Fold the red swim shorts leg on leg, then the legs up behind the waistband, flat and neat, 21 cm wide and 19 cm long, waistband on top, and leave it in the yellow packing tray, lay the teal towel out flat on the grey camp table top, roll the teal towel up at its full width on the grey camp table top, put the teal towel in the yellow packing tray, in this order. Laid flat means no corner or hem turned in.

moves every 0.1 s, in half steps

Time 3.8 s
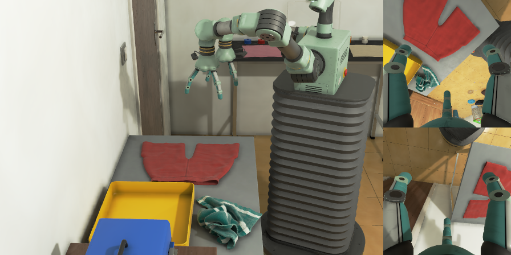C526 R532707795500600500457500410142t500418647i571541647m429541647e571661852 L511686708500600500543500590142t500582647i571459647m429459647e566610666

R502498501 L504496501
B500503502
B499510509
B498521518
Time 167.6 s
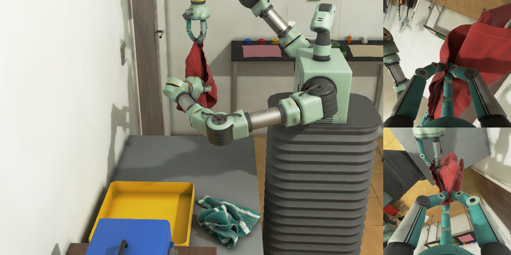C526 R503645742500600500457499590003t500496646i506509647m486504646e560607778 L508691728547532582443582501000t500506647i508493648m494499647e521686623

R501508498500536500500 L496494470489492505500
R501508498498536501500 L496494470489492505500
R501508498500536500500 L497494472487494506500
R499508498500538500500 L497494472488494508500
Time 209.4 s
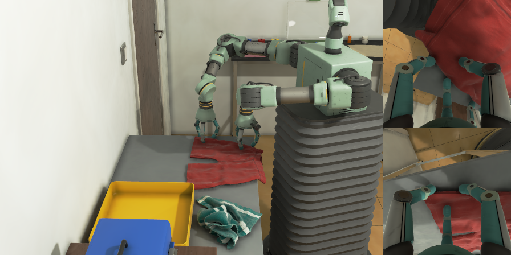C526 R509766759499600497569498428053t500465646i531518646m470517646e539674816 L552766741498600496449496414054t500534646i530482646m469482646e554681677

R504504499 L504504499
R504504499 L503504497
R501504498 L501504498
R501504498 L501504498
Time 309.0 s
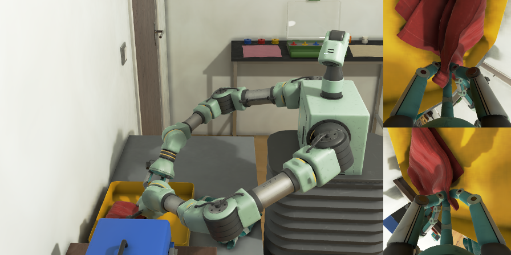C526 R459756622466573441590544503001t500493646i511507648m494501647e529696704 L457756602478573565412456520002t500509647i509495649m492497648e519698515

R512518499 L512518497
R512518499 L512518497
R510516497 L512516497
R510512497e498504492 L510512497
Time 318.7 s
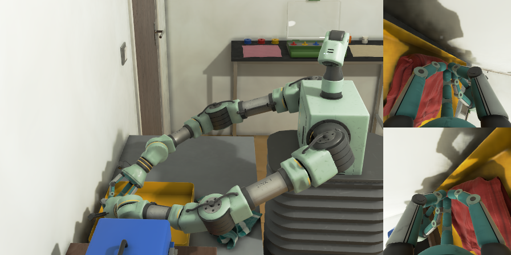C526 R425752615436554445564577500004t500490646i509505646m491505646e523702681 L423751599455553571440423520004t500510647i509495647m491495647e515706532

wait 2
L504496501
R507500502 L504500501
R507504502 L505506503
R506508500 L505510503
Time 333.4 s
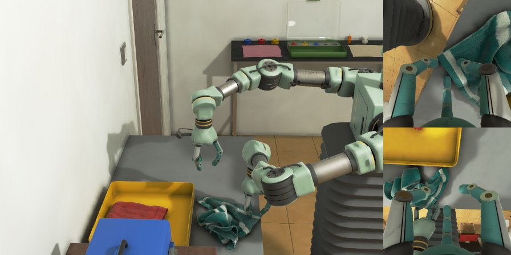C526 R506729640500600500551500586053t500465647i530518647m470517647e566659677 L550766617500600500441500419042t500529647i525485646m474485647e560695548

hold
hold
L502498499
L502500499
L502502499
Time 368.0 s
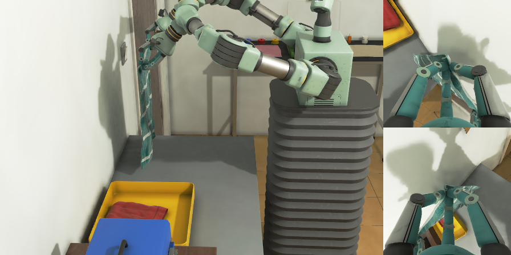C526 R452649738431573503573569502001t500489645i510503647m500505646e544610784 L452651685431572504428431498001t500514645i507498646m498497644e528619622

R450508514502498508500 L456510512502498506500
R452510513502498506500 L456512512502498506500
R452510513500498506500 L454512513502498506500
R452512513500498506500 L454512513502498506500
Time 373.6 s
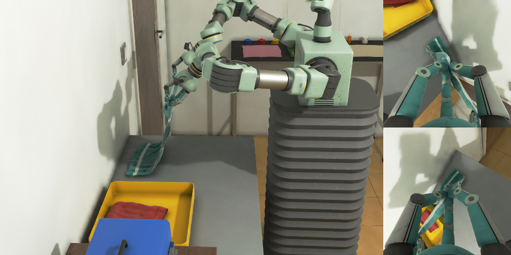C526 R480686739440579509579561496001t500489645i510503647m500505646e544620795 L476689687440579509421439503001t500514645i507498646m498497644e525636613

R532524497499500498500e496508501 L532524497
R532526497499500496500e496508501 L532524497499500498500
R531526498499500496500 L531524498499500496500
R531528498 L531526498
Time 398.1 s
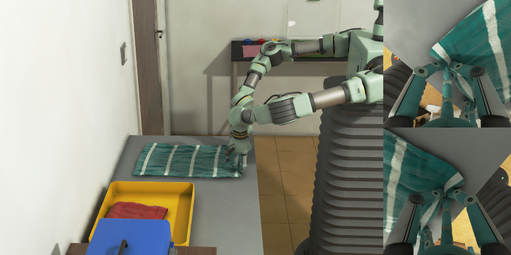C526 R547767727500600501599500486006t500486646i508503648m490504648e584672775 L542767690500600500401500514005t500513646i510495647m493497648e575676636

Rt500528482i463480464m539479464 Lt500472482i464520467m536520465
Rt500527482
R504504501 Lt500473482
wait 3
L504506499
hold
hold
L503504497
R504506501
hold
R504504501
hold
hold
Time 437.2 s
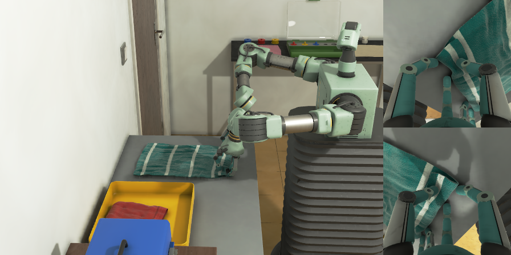C526 R538766731480598504596521480039t500473647i524513647m476514647e560678791 L530766688480598504404479518040t500528647i524486646m476486646e548685620

R494500502t500505500i495498500m505497500 L496500501t500495500i496502500
R494500502t500505500i496498500m504498500 L494500502t500495500i496502500m504502500
R494500502t500505500i496498500m504497500 L494500502t500495500i497502500m504502500
R494500502t500505500i496498500m504497500 L494500502t500495500i497502500
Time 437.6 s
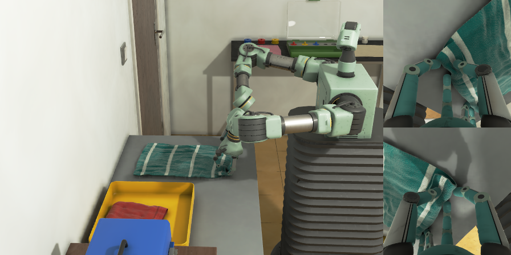C526 R537767731480598504596521480027t500479647i519511646m481511646e560678791 L528767688480598504404479518029t500522647i520488646m480489646e548685620

R494500502t500505500i496498500m504498500 L494498502t500495500i497502500m504502500
R494500502t500505500i496498500m504498500 L494498502t500495500i497502501
R494500502t500505500i496498500m504498500 L494500502t500495500i497502501m503502501
R493500504t500505500i496498500m504497500 L494500502t500495500i496502500m504502500
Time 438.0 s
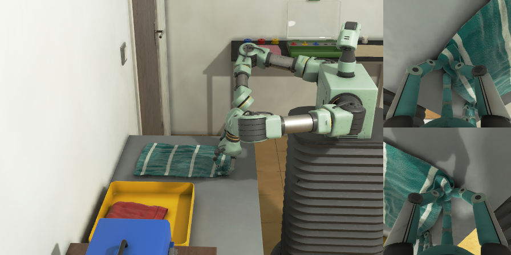C526 R536767731480598504596521480018t500484647i515509647m485509647e560678791 L527767688479598504404479518020t500517647i516490647m484491647e548685620

R493500504t500506500i496497500m504497500 L492500502t500495500i496503500m504502500
R492502502t500506500i496497500m505497500 L492500502t500494500i496503500m505503500
R494502502t500506500i495497500m505497500 L492500502t500494500i496503500
R496500501t500507499i495497500m505496500 Lt500494500i495503500m504503500
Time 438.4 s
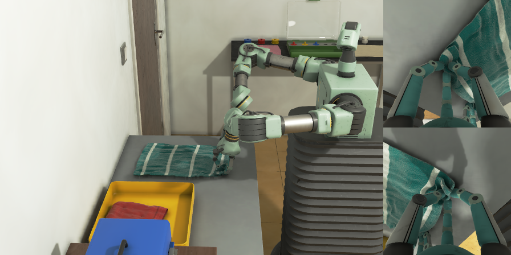C526 R534766731480598504596521480011t500488648i513508648m488508648e560678791 L526766689479598504404479518011t500512648i512492647m487491647e547685621

Rt500502498i494496499m505496499 Lt500493499i495503499m505504499
Rt500502498i493496499m506495499 Lt500499499i495504499m506505499
Rt500510496i491494495m508494495 L500502500i494504499m501503499
Rt500522489i478487484m522487484 L500500500
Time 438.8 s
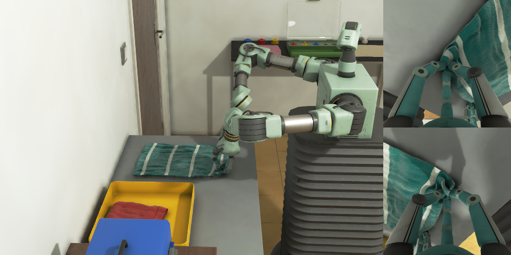C526 R534766731480598504596521480008t500488648i511506648m490506648e560678791 L526766689479598504404479518009t500512648i510494648m488492648e547685621

Rt500531481i467481471m533481471 Li493504499
Rt500532478i464479467m535479467 L502500499t500487493i485508490m516510490
Lt500476486i473515478m530517479
Lt500469479i465520466m538522467
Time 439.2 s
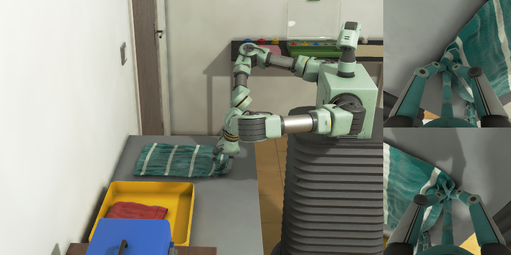C526 R534767731479598504596521480005t500491647i510507647m491507647e560678791 L525766689479598504404479518006t500510647i508495647m489493647e547685621

hold
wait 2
R502496501499500498500 L502496499499500496500
R502492501498500494500 L500492500498502494500
R501486502499500488500 L500486500497502488500
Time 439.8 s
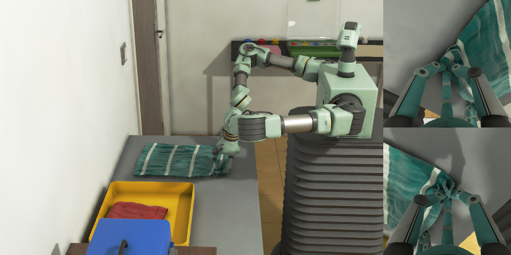C526 R534766732481598503596519480005t500491647i510507647m491507647e560678791 L525766689482598504404481519005t500510647i508495647m490493647e547685621

R499480502498500484500 L498480501496500485500
R499476502497498480500 L498476501497500480500m534521469
R497474503494498479500 L496474501496500478500
R497476503494498479500 L496476501496502478500
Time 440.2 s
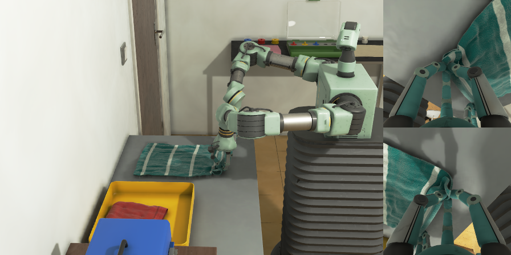C526 R534762732493600501598507481005t500491647i510507647m491507647e561677792 L525763689493600501402493519005t500510646i508495647m491493646e547682623

R496478501496500476500 L496476501496502478500
R494480502496500476500 L494478500496500478500
R492480500496500476500 L492480500496500476500
R490482501496500478500 L490482501494500477500
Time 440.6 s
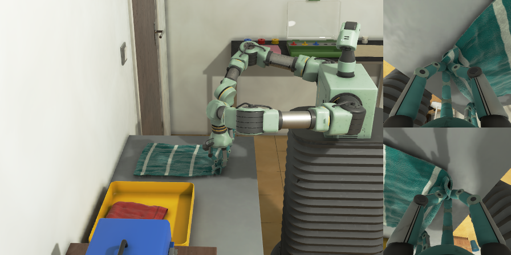C526 R532759732507600498598493481005t500491647i510507647m491507647e561676791 L524759689507600499402508520005t500510646i508495647m491493646e546681626

R488484501496500478500 L488484501494500477500
R486484502496500476500 L484484500494500479500
R484486500496500476500 L484486500496500478500
R484488500496500478500 L482488501496500478500
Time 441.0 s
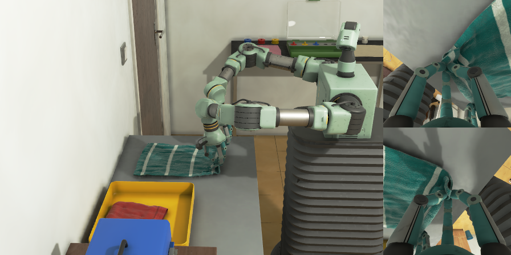C526 R530757732521598496596478481005t500492647i510507647m491507647e559677788 L521757689521598495404522519005t500509646i508495647m491492646e545680633

R484490500497500482500 L484490500497500480500
R486490502496500486500 L488492501498500486500
R490492503497500488500 L492492502497500490500
L496494501498500494500
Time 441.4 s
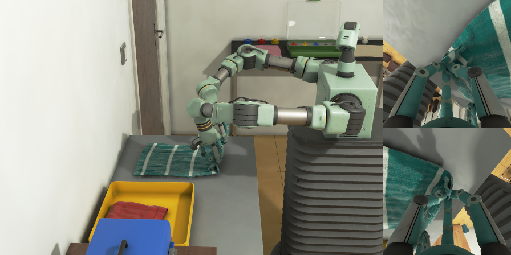C526 R527756733530595494593470482005t500492646i510508647m491508647e558678785 L519756689530595494407530519005t500509646i508495647m491492646e544681639

hold
R502498499
L504498499
hold
L504498499
R506498500499500498500 L508498498499500498500
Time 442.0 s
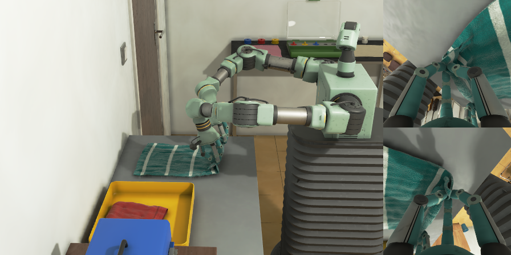C526 R527756733530595494593469482005t500492646i510508647m491508647e557678784 L519756689531595494407531519005t500509646i508495647m491492646e544681640

R510498499499498496500 L512500497499500496500
R515500500500498492500 L518500497498498492500
R519502501499498490500 L524502496499498490500
R523502500498498486500 L528502497498496486500
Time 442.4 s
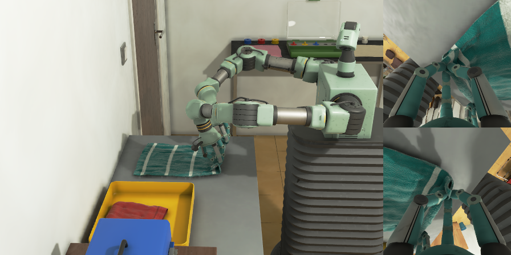C526 R530756733535593494592465483005t500492646i510508647m491508647e557679784 L522756689535593493408536518005t500509646i508494647m491492646e544681640

R527502499498498484500 L531502494498496486500
R529502498498496484500 L532502495498496484500
R529502500498496484500 L534502495498496484500
R531502498498496484500 L534504497498498484500
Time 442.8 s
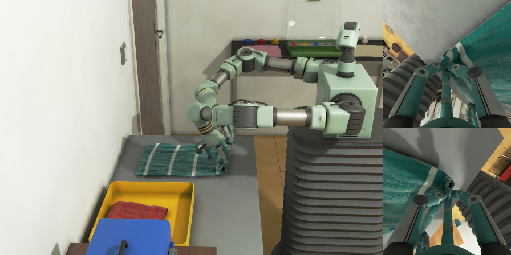C526 R534757733544590493588456485005t500492646i510508647m491508647e557681783 L527757688544589493412545515005t500509646i508494647m491492646e544683640

R535502499498498484500 L536504496496498485500
R539504498498500484500 L540504495496500485500
R543504499498500484500 L543504497498500486500
R543504497498500486500 L543504497498500486500
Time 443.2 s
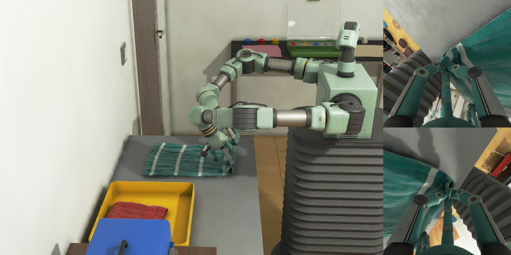C526 R541758732552585492584447486005t500492646i510508647m491508647e557683784 L534758688552585491416553514004t500509646i508494647m491492646e544684639

R539504498498500486500 L541504497498500486500
R532502497498500486500 L534502497498500484500
R525502500498500484500 L524500498498500484500
R512500499498500484500 L510500497498500484500
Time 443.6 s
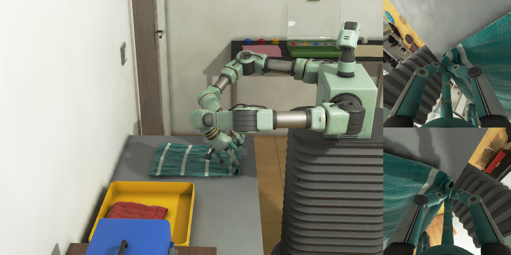C526 R546758732559580491579440487005t500492646i510508647m491508647e557685785 L539758687560580490421560513004t500509646i508494647m491492646e544687639

R500500500498500484500 L498500499498500484500
R486500502498500484500 L485500500498500484500
R478500502498500486500 L478498502496500486500
R475498500497500488500 L476498502497500490500
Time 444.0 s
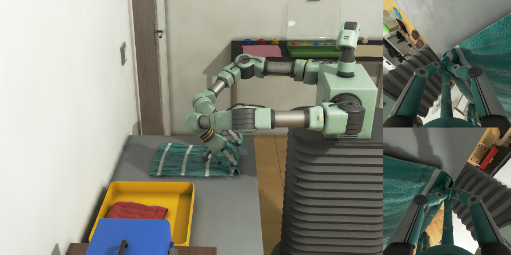C526 R543759732567574490573433488005t500492646i510508648m491508647e555687780 L536759687567574489427568512004t500509646i508494648m491492646e544689646

R480498501498500492500 L480498501498500494500
R490496501
Rt500528480 L498496499499500498500
hold
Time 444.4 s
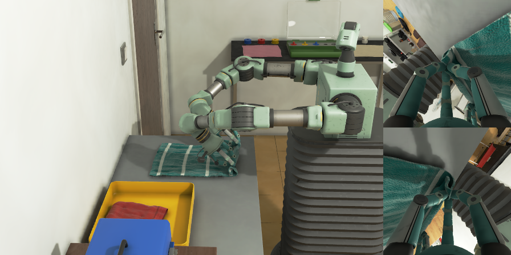C526 R541758732569572489571431489005t500492646i510508648m491508647e554689776 L534759688568572489429569512004t500509646i508494648m491492646e544690651

hold
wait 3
L506498498
L508498498
hold
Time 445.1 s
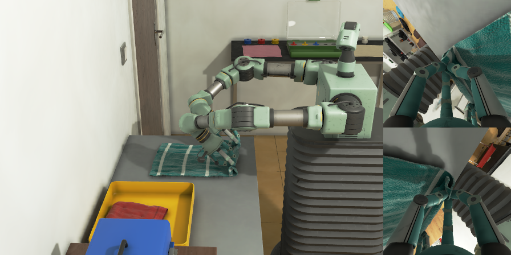C526 R541758732568572489571431488005t500492646i510508647m491508647e554689776 L534759688568572489429569512004t500509646i508494648m491492646e544690651

hold
hold
R500498500 L499498498
R496498501 L498498499
R490500503 L491498498
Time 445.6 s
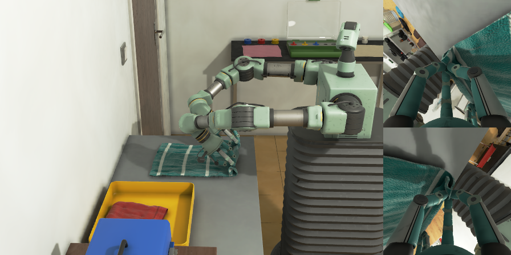C526 R541758732568572489571431488005t500492646i510508647m491508647e554689776 L533759688569572489429569512004t500509646i508494648m491492646e544690651

R486500504 L487498499500498500500
R483500505 L483500498
R480502503500498500500 L481502499
R480502503 L481502497
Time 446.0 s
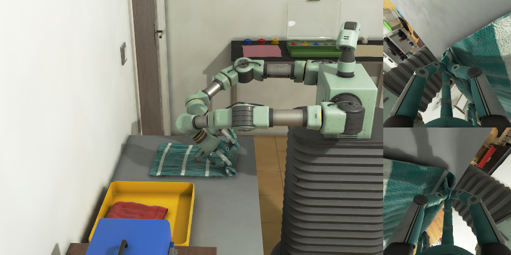C526 R537759733569572489571431489005t500492646i510508647m491508647e554690773 L530759688569572489429570511004t500509646i508494648m491492646e544692655

R480504503 L481502497501500502500
R482504503501500502500 L481504499501500504500
R482506503501500504500 L484506500
R484508502 L485506500501500504500
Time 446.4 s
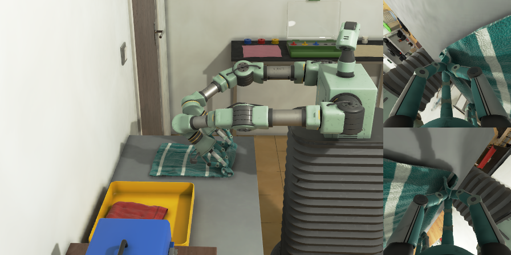C526 R533760733568573489572431489005t500492646i510508647m491508647e553691768 L526760688568573490428569511004t500509646i508494648m491492646e545695662

R486508502501498504500 L489506499501500504500
R490508501501500504500 L493504498501500504500
R494504502 L499504496
R501502502501500502500 L503500497499500502500
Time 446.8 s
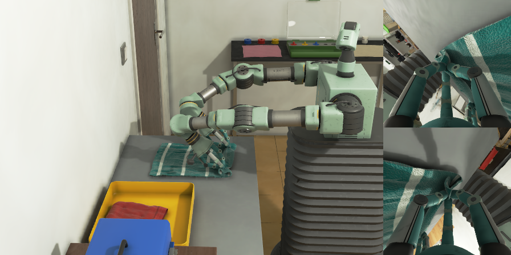C526 R530762733567574490573433489005t500492646i510508647m491508647e552693765 L522762688567574490427567512004t500509646i508494648m491492646e546699667

hold
hold
hold
R506496500501500504500t500524483i469480472m531479472 L511498493501500504500t500476484i469519471m530520473
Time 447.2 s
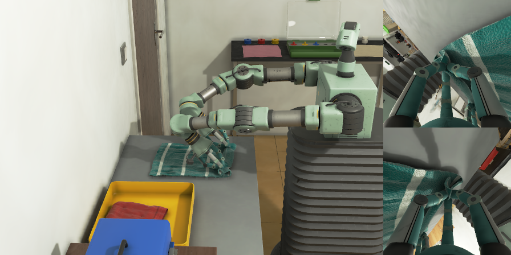C526 R529762733566574490573433489005t500492646i510508647m491508647e552693764 L522762688566574490427567511004t500509646i508494648m491492646e547700668

R506496500502500508500t500507493i486489487m514489487 L511496493502500508500t500493493i486509487m513511488
R504494501502500514500t500486499i507502497m492502497 L511494493504500514500t500513500i508496497m492498498e486466433
R504494501503500520500t500479501i516507500m484507500 L509494495503500520500t500520501i517491499m483493500e488470426
R504492501503500526500t500478502i517509501m482509501 L507494496505498526500t500521502i519489501m481491502e491468420
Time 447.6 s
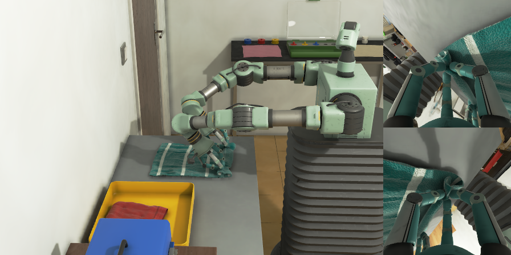C526 R529762734561579491578438488018t500481645i514508645m486508645e553690769 L522762688561579490422562512018t500519645i513493644m486491645e544694658

R506494498503500528500t500486502 L508494498505498528500t500513501i514491502m486493502e493472427
R504494499503500528500t500496500i505503500m495503500 L506494498505498528500t500504501i505497501m495497501e497478435
R501496498503500528500t500501500 L504494501503500528500t500499500
R499496498503500528500t500502500i499500500 L502494501504500530500m501501500
